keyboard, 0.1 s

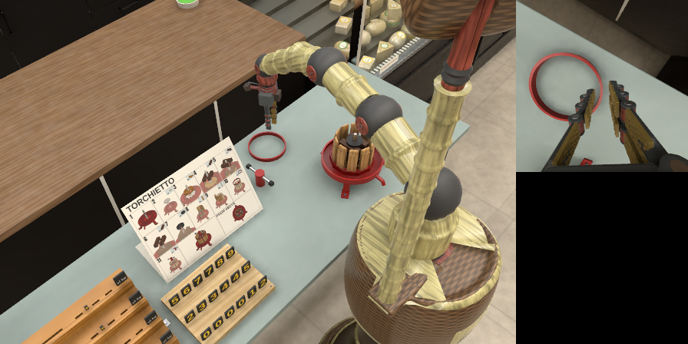R -26 1345 1396, 0 100 1, 27 -1 96, 24. Base. Camera 1415, -4 76 65, 100 5 0

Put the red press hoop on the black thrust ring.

> f3
